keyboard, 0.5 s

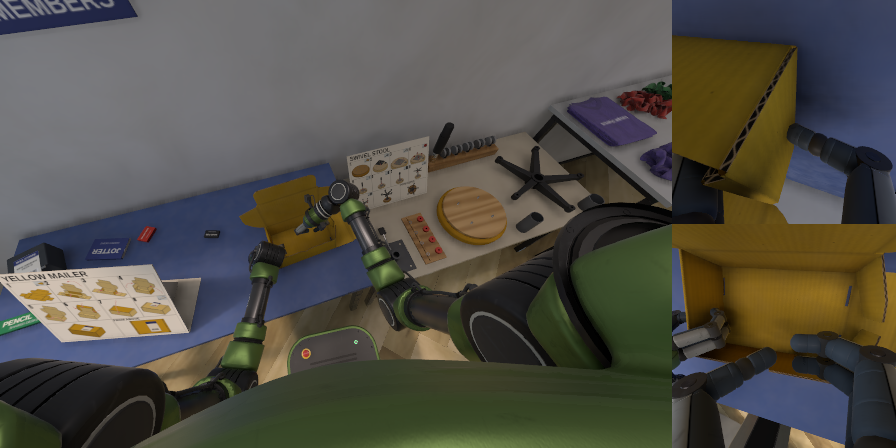R -95 782 413, -28 96 9, 82 19 54, 13, tips 0 -15 129, 12 14 130, -12 14 130. L -241 880 366, 10 85 51, -94 26 -24, 6, tips 0 10 128, 12 -13 132, -12 -12 131. Base. Camera 903, 0 87 49, 100 0 0

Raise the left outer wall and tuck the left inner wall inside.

R> a31 f2 w4 i27 q33 j1 L> x6
